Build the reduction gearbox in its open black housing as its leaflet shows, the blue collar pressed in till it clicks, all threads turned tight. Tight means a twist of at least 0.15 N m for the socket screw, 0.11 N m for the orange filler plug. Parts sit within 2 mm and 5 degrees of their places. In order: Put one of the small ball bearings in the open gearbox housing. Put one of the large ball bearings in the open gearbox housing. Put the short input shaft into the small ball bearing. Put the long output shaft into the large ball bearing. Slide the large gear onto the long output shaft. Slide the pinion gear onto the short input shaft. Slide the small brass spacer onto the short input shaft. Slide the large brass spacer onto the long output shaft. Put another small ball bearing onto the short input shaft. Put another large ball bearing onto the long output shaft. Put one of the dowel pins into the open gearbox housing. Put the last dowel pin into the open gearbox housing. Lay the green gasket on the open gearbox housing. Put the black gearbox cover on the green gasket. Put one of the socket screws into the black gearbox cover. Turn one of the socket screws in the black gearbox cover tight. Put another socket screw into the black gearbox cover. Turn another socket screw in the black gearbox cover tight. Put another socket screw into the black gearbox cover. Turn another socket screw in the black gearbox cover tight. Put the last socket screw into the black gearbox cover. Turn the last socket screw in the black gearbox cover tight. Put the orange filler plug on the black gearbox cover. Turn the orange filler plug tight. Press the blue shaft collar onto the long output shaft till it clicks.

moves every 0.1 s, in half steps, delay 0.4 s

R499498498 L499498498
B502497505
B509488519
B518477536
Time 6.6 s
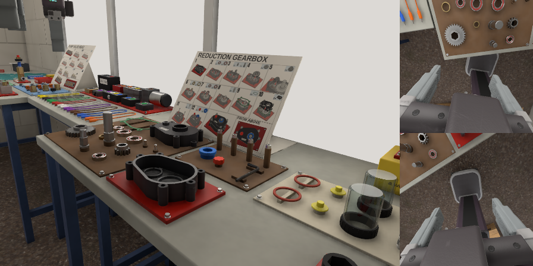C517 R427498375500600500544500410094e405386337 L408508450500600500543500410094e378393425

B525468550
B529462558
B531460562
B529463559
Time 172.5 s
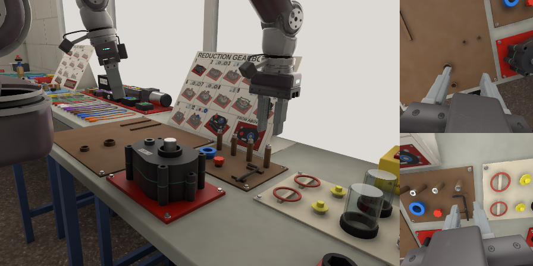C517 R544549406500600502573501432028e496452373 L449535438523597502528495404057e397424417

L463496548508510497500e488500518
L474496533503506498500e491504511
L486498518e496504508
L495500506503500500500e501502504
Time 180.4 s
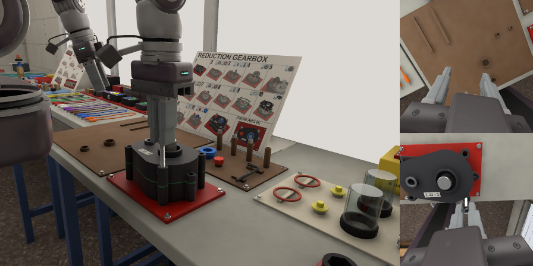C517 R488542365500600499589499454012e460423349 L433534460529595504512500401057e390424424

R498510501499412498500
R499508498500412500500
R499508498500412500500
R499510498500412500500
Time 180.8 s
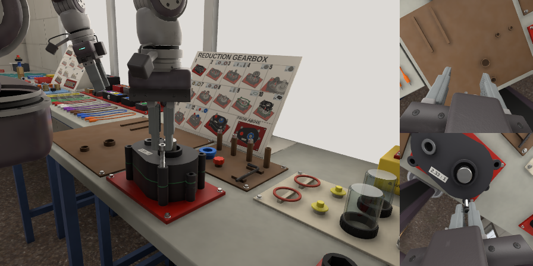C517 R488545366501600500598499519012e462424350 L433534460529595504512500401057e390424424

R499510498500412500500
R499510498500414500500
R499510498500414500500
R500510500500412500500
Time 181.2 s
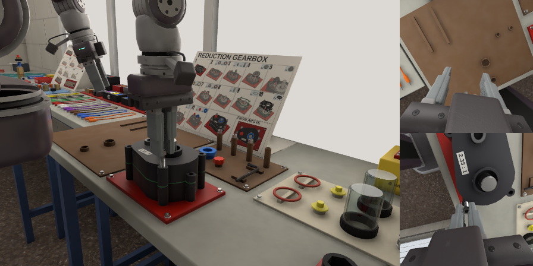C517 R488547365501600500565500576012e464425351 L433534460529595504512500401057e390424424

R500510500500412500500
R499508498500424500500
R500502500500456500500
hold
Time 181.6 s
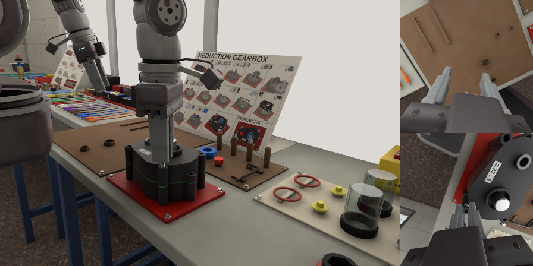C517 R488550365500600500503500600012e467427352 L433534460529595504512500401057e390424424

hold
R498502501502546499500
R498502501502594499500
R498502501501610502500
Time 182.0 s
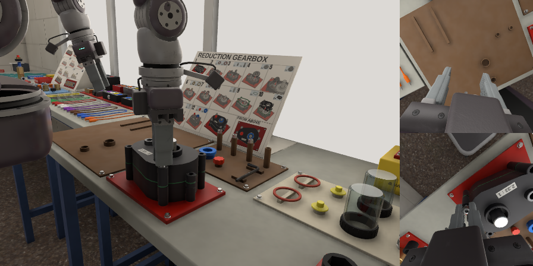C517 R488551365500600500468500595012e468428353 L433534460529595504512500401057e390424424

R498502501501610502500
R498502501501612502500
R498502501501612502500
R498502501500612500500
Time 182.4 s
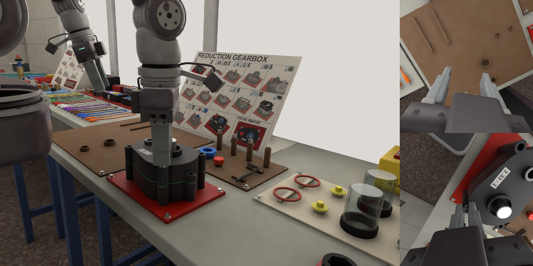C517 R488551365501600500522499598012e468428353 L433534459529595504512500401057e390424424

R498502501502612499500
R498502501503610500500
R498502501503612500500
R498502501501612502500
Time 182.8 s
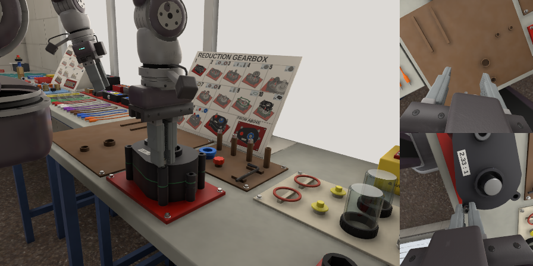C517 R488551365501600500587500549012e468427353 L433534459529595504512500401057e390424424

R498502501501612502500
R498502501501612502500
R498502501503612500500
R498502501503612500500
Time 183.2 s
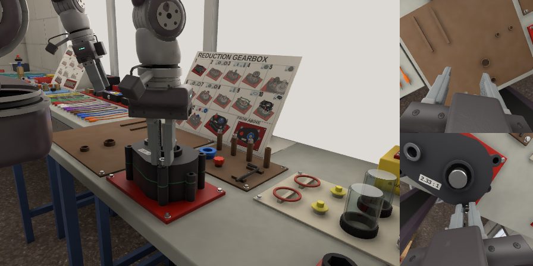C517 R488551365501600500595499468012e468427353 L433534460529595504512500401057e390424424

R498502501501612502500
R498502501501610502500
R498502501503612500500
R498502501503612500500
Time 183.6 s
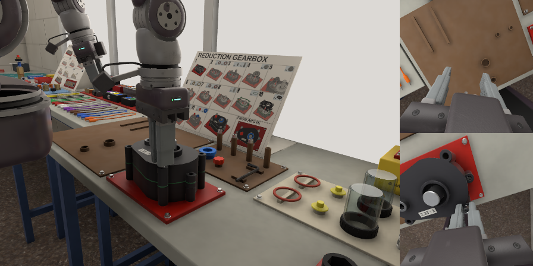C517 R488551365501600500539500408012e468427353 L433534459529595504512500401057e390424424

R498502501503612500500
R498502501503612500500
R498502501501612502500
R498502501501612502500
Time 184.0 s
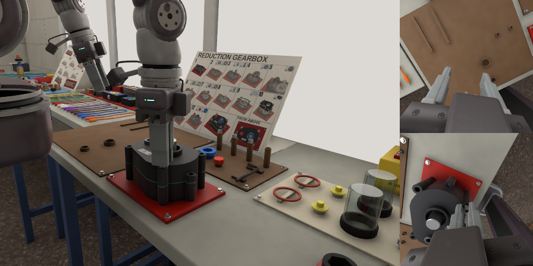C517 R488551365501600500458500409012e468427353 L433534459529595504512500401057e390424424

R498502501502612499500
R498502501502612499500
R498502501501612502500
R498502501501612502500
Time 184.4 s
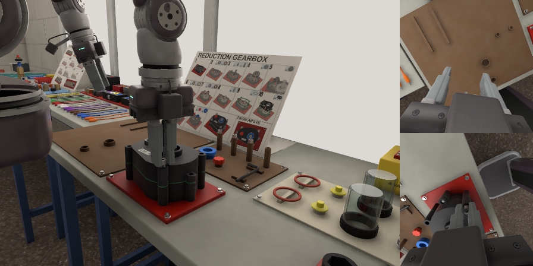C517 R488551365500600500404500470012e468427353 L433534459529595504512500401057e390424424

R498502501503604500500
R498502501502566499500
R498502501500524500500
hold
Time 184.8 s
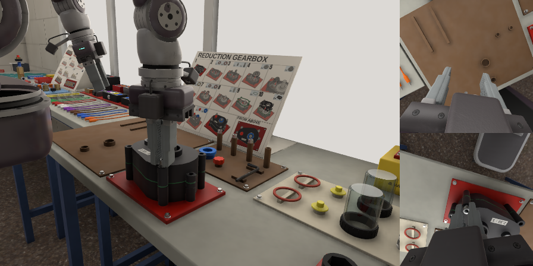C517 R488551365500600500414500551012e469427354 L433534459529595504512500401057e390424424

hold
R500498500
hold
hold
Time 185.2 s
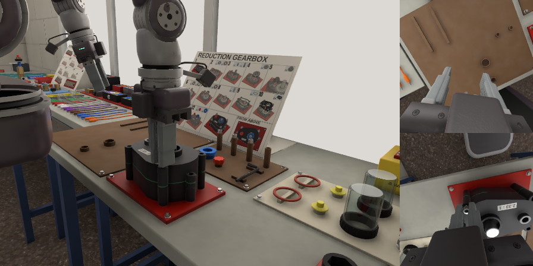C517 R488551365501600500432500573012e468427354 L433534459529595504512500401057e390424424

hold
R499498498
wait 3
R500500500500454500510
R498500501500408500509
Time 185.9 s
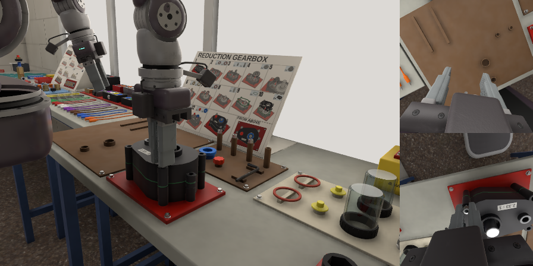C517 R488551365501600500432500573012e469427353 L433534460529595504512500401057e390424424

R498502501500392500500
R499500498499392498500
R499498498499392498500
R497498500500390500500
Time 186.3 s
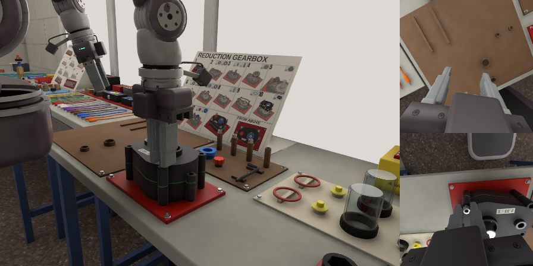C517 R488551365500600501411500546021e469427354 L433534460529595504512500401057e390424424

R499500498500390500500
R499500498500390500500
R499498498499392498500
R499498498499392498500
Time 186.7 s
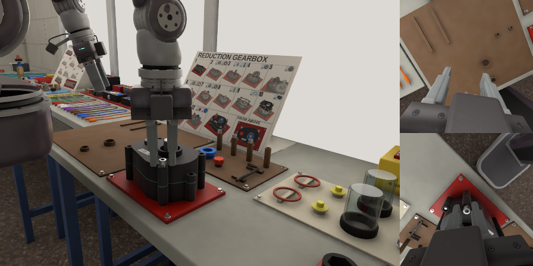C517 R488551365500600501406501465021e469428354 L433534460529595504512500401057e390424424

R497500500498390501500
R500500500498392501500
R500498500499392498500
R499498498499392498500
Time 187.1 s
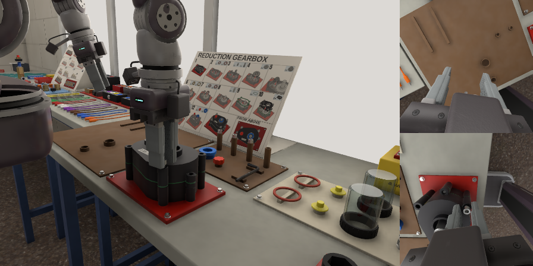C517 R488551365501600501463501407021e468428353 L433534460529595504512500401057e390424424

R499498498500390500500
R499500498500390500500
R499500498500390500500
R499498498499390498500
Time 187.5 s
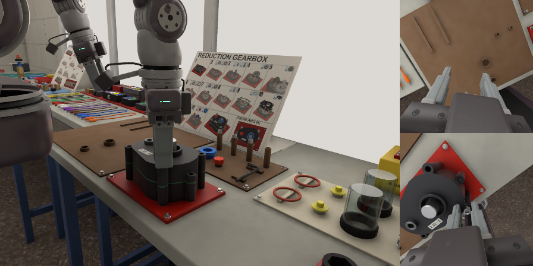C517 R488552365501600500544500410021e468428354 L433534460529595504512500401057e390424424

R499498498499392498500
R497498500499392498500
R498498501500392500500
R500500500500390500500
